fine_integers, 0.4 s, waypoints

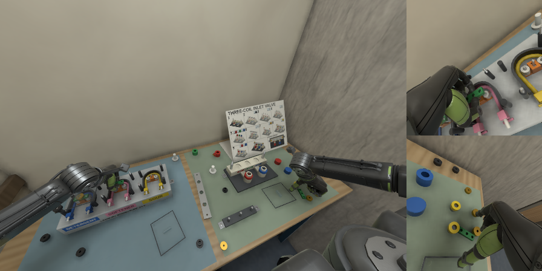R 244 -591 878, -1 0 -100, -40 -91 0, 69, tips 15 -11 123, 15 101 125, 7 44 74, -10 40 66, -21 39 59. L 541 180 940, 0 1 -100, -100 1 0, 3, tips 18 -33 106, 18 -58 108, 7 -45 65, -10 -42 58, -22 -41 52. Base. Camera 103 -34 1454, 73 -30 -61, -37 -93 0
24445,-59089,87757,30739,-6484,-100,6872,1472,-1146,12322,1507,10093,12520,662,4358,7416,-985,4030,6597,-2140,3941,5938,54097,18018,94031,-22148,22269,101,316,1790,-3326,10631,1829,-5829,10780,653,-4456,6477,-974,-4182,5762,-2179,-4090,5215,0,0,0

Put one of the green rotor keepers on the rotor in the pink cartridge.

24440,-59086,87760,30743,-6486,-107,4126,1488,838,11751,1508,8178,11286,659,4316,7389,-993,4052,6544,-2099,3942,5948,54099,18136,93335,-22149,22270,106,5,1851,-3622,10430,1923,-5345,10508,653,-4466,6482,-985,-4154,5784,-2136,-4055,5211,5,1,2
